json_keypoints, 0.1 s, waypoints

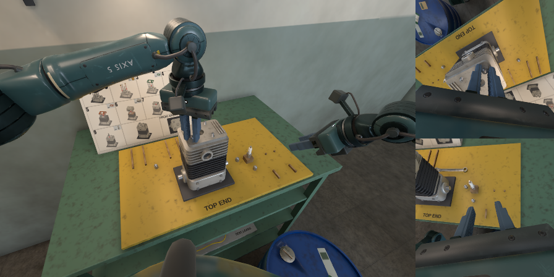R 451 -315 169, 58 33 -74, 50 -87 0, 40. L 449 -13 230, -1 0 -100, 45 89 0, 14. Base. Head -7 41. Camera 113 -10 513, 75 -9 -66, -12 -99 0
{"right": {"points": [380.8, -355.0, 257.9, 435.6, -289.5, 168.5, 465.4, -341.3, 168.8]}, "left": {"points": [450.2, -12.5, 349.9, 457.2, 2.6, 229.8, 441.8, -27.6, 229.9]}, "base": [0.0, 0.0, 0.000], "head": [-0.124, 0.720]}

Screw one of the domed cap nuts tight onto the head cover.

{"right": {"points": [381.2, -355.0, 258.6, 435.4, -289.2, 169.0, 465.6, -340.9, 169.3]}, "left": {"points": [449.5, -11.7, 350.1, 455.9, 0.0, 230.1, 442.3, -23.4, 230.2]}, "head": [-0.136, 0.720]}
